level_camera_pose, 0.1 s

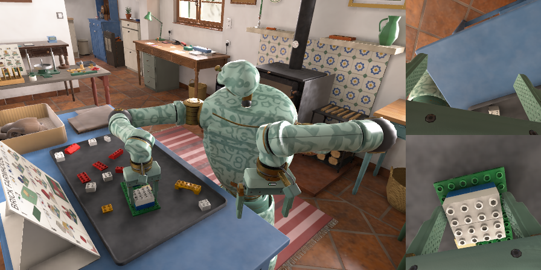R -175 614 712, -1 100 0, -89 -1 -45, 70. L 172 481 516, -1 100 -1, -100 -1 -9, 110. Base. Camera 664, 2 46 89, 100 -4 0
R456653428499600500411499455070 L543620379499600499400499491110 B500500500

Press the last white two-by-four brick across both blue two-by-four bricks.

R456653428499600500411499455077
